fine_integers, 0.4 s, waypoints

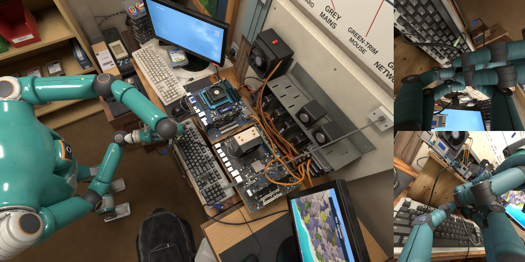R 576 6 904, 98 -22 3, -18 -71 68, 8, tips 0 -14 146, 12 14 146, -12 9 148. L 590 16 910, 17 40 -90, -89 45 3, 0, tips 0 9 130, 12 -14 132, -12 5 128. Base. Camera 531 -395 1776, 16 38 -91, 94 -34 2
57606,575,90391,17539,4701,16630,820,0,-1394,14616,1151,1358,14640,-1152,915,14766,58984,1647,90988,-14309,23510,3668,0,0,864,12972,1151,-1427,13201,-1152,456,12815,0,0,0

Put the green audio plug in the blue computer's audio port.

57623,597,90376,17539,4702,16633,0,0,1186,13220,1152,-520,13838,-1152,-1243,13635,58969,1608,91021,-14314,23516,3663,0,0,-1046,11854,1152,1563,10306,-1152,1618,11638,-3,-1,1
